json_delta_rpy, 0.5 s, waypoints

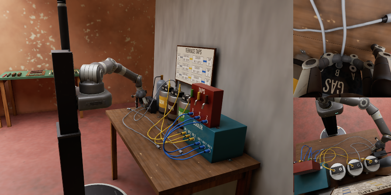R 618 492 47, 20 -12 -97, -8 99 -14, 0, tips 0 -13 159, 30 95 177, 0 6 159, -30 94 177. Base. Camera -153 -1258 696, 40 87 -28, 91 -41 2

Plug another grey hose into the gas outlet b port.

{"arm": {"position": {"x": -5.5, "y": -2.0, "z": 0.7}, "rotation": {"roll": 0.0, "pitch": -0.2, "yaw": 0.0}, "thumb": {"thumb_x": 0.0, "thumb_y": 17.8, "thumb_z": -13.0}, "index": {"index_x": 0.0, "index_y": -0.6, "index_z": -0.1}, "middle": {"middle_x": 0.0, "middle_y": -26.7, "middle_z": -18.9}, "ring": {"ring_x": 0.0, "ring_y": -0.8, "ring_z": 0.4}}, "base": {"forward": 1.0, "left": 0.0, "turn_left": -0.2}}
